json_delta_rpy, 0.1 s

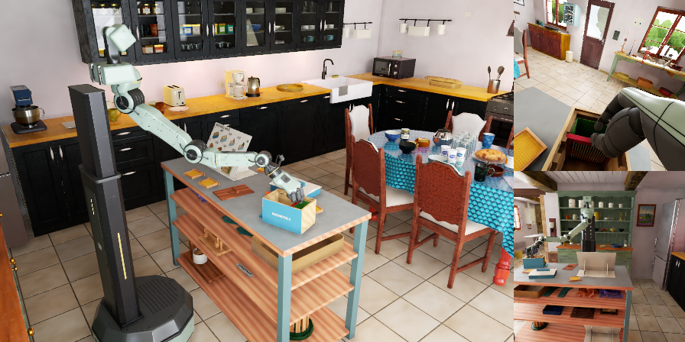R 562 -691 142, 35 -5 -93, 3 -100 6, 0, tips 20 44 147, 22 71 149, 8 53 77, -14 51 68. Base. Camera -694 -1856 1007, 60 70 -39, 76 -65 -1

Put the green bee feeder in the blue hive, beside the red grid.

{"arm": {"position": {"x": -0.1, "y": -0.2, "z": 5.0}, "grip": 0.03}}
